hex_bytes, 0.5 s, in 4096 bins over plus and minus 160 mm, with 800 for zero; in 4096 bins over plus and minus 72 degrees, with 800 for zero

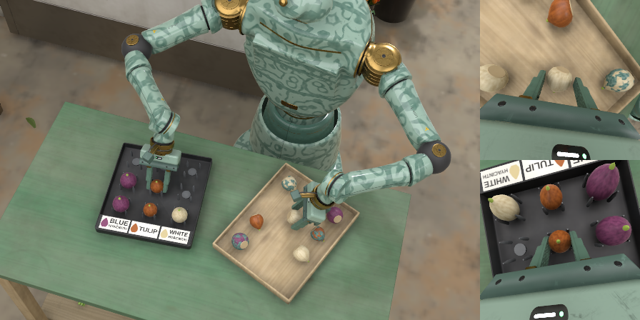R -185 1714 970, -12 85 -51, -98 -3 19, 38. L 222 1710 875, -43 90 2, 7 1 100, 55. Base. Camera 1739, 3 85 53, 100 -3 0

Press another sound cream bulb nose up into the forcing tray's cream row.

83E80779F7FC7FF7FBFDF8217FF7B6800800800AB0800800800
